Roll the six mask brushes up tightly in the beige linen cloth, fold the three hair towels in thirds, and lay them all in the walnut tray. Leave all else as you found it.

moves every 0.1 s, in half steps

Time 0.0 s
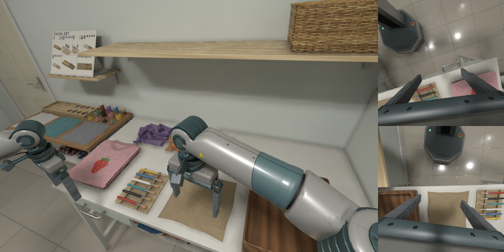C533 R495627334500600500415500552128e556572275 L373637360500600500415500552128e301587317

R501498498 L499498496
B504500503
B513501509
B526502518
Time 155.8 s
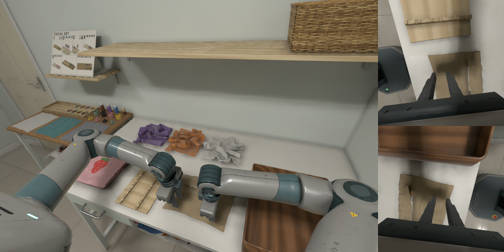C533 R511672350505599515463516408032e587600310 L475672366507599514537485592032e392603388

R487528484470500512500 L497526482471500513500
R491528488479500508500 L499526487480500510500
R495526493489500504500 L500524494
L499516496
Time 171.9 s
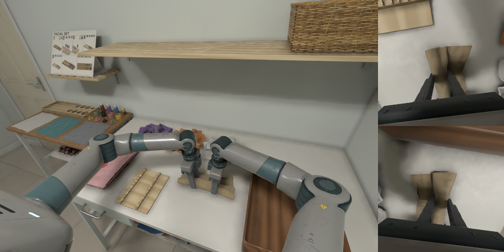C533 R518681387492600504463500407038e577607319 L495681397508600497537500593039e405609387

hold
R498500494 L498498494
hold
L499502496500500500504
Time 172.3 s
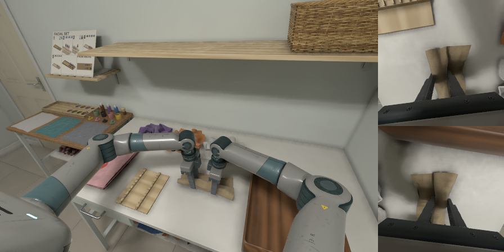C533 R518680387492600504463500407038e577606319 L495680396508600497538500593039e405609387

hold
R499504498
hold
hold
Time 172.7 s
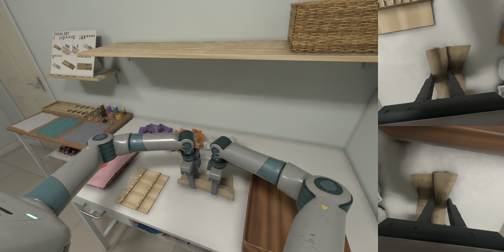C533 R518680387492600504463500407038e577606319 L494680396508600497538499593039e405609387

hold
hold
hold
hold
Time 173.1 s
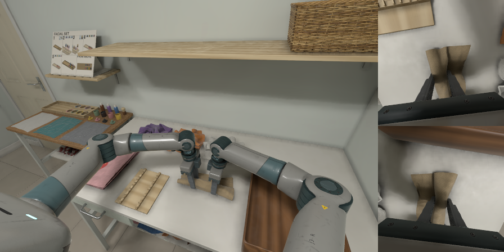C533 R518680386492600504463500407038e577606319 L494680396508600497538499593038e405609387

hold
hold
hold
hold
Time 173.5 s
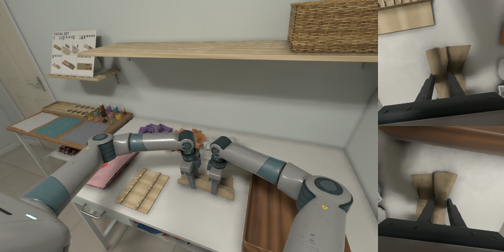C533 R518680386492600504463500407038e577606319 L494680396508600497538499593038e405609387

hold
R500500500500500500506 L500498500498498501506
R500496500 L500494500
R501490502 L500488500
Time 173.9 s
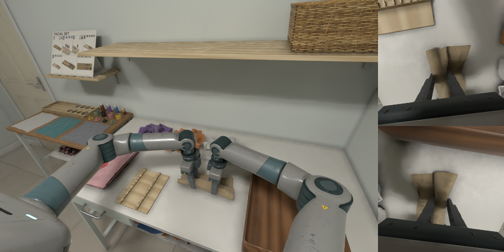C533 R518680387492600504463500407038e577606319 L494680396508600497538500593038e405609387

R501484502 L501482502
R500478500500502500500 L500476500
R500478500500502500506 L500476500502500499506
R500478500500500500506 L500478500502500499506
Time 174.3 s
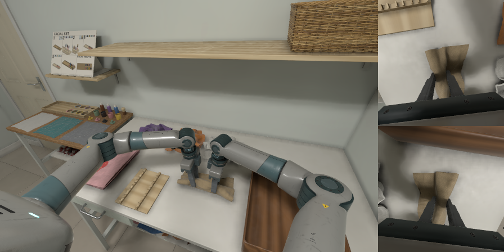C533 R518677387492600503463500407031e577605319 L495677396508600497537500593034e405607388

R501478502500500500506 L501478502
R501480502500500500506e496484506 L500480500500500500497
R500482500500500500506 L500482500
R500486500500500500506 L500488500500500500497
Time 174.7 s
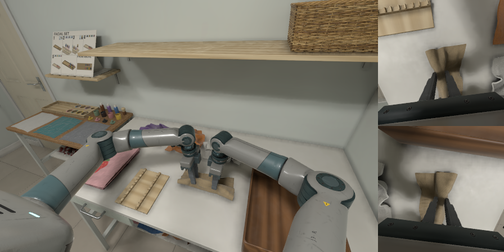C533 R518674387492600503463500407023e577602319 L495674397508600497537500593027e405606388

R497492499500500500506
R499496498500500500506 L499496498500500500497
R499498498500500500506
R499498498500500500506 L499498498500500500497
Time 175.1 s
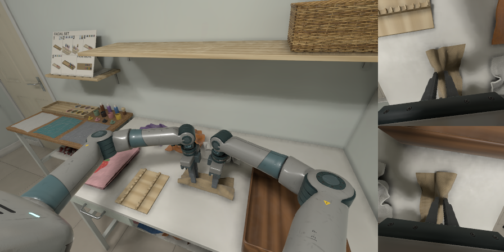C533 R518673388492600503463500407015e577602319 L495673397508600497537500593021e405605388

R499498498500500500506
R499498498500500500506 L499498498500500500497
R499498498502500499506
R499498498502500499506 L497498499500500500497
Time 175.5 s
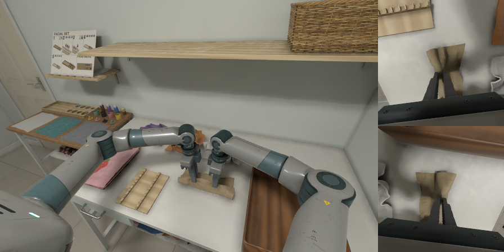C533 R518673388492600503463500407008e577602319 L495673397508600497537500593015e405605388

R499498498500500500506
L497498499500500500497
R499498498500500500506
L499500498500500500497
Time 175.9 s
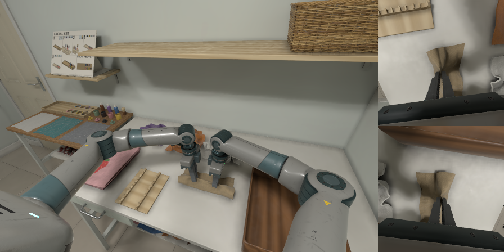C533 R518673388492600503463500407007e577602319 L495673397508600497537500593009e405605388

R499500498
L499500498500500500497
L499498498
hold
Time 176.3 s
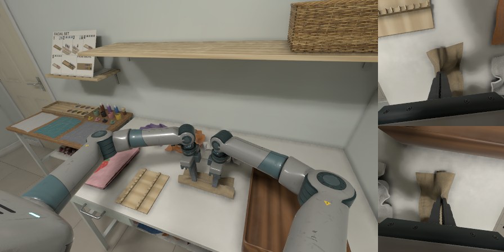C533 R518674388492600504463500407007e577602319 L495674397508600497537500593002e405605388

L499498498500500500506
R499498498500500500511 L499498498500500500516
R500496500 L499496498
R500494500500500500523 L500494500500500500512
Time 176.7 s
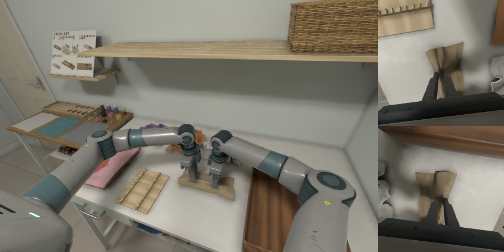C533 R518674388492600503463500407018e577602319 L495673397508600497537500593018e405605388

R499492503 L501492502
R499492503500500500518 L501492502500500500517
L501494502
R501498502500500500517 L501498502502500499518
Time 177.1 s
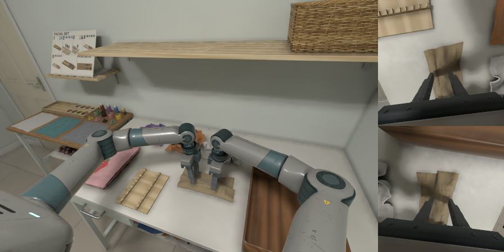C533 R518673388492600503463500407048e577601320 L495673398508600497537500593047e405605388

L501500502
R501500502500500500517 L501500502500500500517
hold
R501502502 L500502500
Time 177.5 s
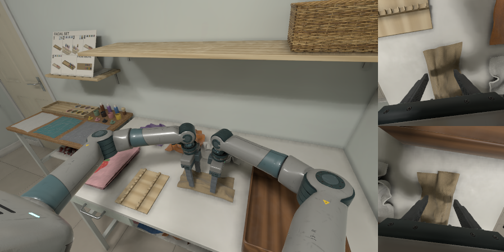C533 R518673389492600503463500407082e577602320 L495673398508600497537500593082e406605388

R500510500 L500510500
R500520500 L499520498e504508499
R499528498 L499528498
R499534498 L499534498
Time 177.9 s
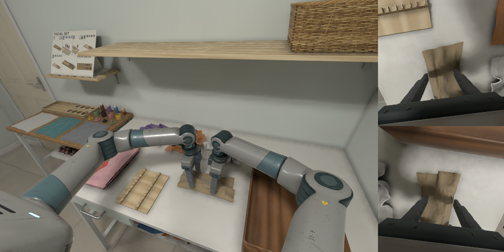C533 R519676389492600503463500407082e577603320 L495676398508600497537500593082e406606388

R499534498 L499534498
R499530498 L499530498
R499520498 L497520499
hold
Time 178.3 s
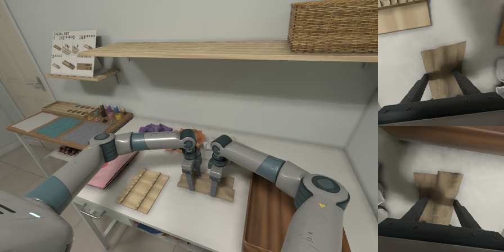C533 R519681389492600503463500407082e576606320 L495681398508600496537500593082e406609387

hold
hold
hold
hold
hold
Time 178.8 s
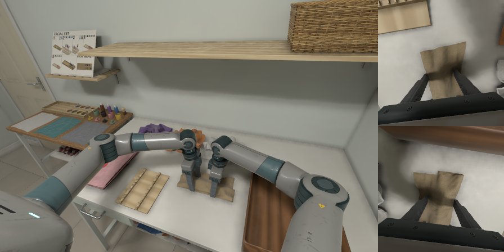C533 R519681389492600503463500407082e576607320 L495681398508600497537500593082e406609387

R499498496500500500494 L499498498502500499494
hold
hold
hold
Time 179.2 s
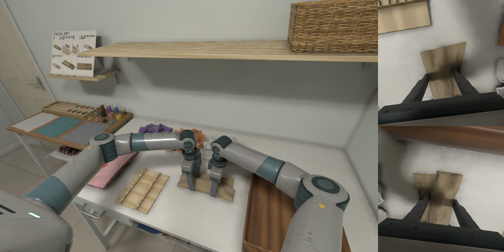C533 R519681389492600503463500407076e576607320 L495681398508600497537500593076e406609387

R499498498502500499496 L499498498500500500495
L499498496
R499498496
hold
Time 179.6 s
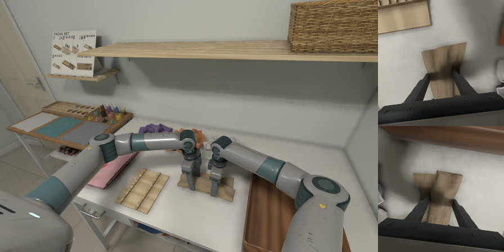C533 R519681389492600504463500407072e576607319 L495681398508600497537500593071e406609387

hold
hold
R499498498500500500494 L499498498500500500495
L499498496
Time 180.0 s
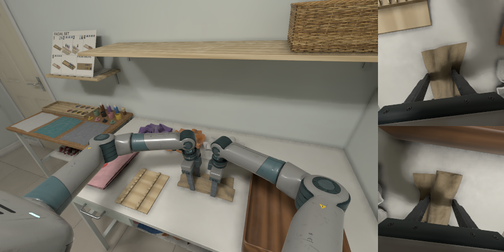C533 R519681389492600504463500407067e577607319 L495681398508600497537500593066e406609387

hold
hold
hold
R497498497500500500495 L499498498500500500494
